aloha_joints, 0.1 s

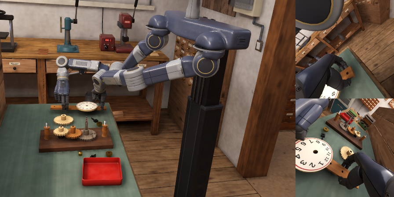R joints 44 48 -20 44 51 -99 -102, 507 -399 50, -1 0 -100, 27 96 0, 31, tips 16 23 124, 24 69 126, 6 70 125, -10 42 56, -22 42 51. L joints -40 69 -89 33 105 -43 -46, 319 -344 50, 0 1 -100, 28 96 1, 31, tips 15 -23 125, 24 -69 125, 7 -69 126, -10 -42 56, -22 -41 51. Torso joints 693. Base. Camera 870 1187 777, -44 -81 -38, -89 45 9
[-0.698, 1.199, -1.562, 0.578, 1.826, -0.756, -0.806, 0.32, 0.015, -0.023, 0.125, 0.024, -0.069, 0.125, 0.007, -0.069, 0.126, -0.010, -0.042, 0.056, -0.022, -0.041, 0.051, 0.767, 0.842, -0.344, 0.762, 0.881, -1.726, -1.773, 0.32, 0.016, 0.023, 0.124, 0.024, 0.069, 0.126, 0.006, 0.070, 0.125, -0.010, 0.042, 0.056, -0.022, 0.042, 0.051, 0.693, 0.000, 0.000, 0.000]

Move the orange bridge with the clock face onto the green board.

[-0.716, 1.180, -1.546, 0.544, 1.829, -0.743, -0.835, 0.17, 0.016, -0.038, 0.121, 0.023, -0.061, 0.123, 0.006, -0.060, 0.123, -0.010, -0.042, 0.056, -0.021, -0.041, 0.051, 0.764, 0.836, -0.347, 0.741, 0.876, -1.703, -1.792, 0.17, 0.016, 0.038, 0.121, 0.023, 0.059, 0.124, 0.006, 0.064, 0.123, -0.010, 0.042, 0.056, -0.021, 0.042, 0.051, 0.694, 0.000, 0.000, 0.000]
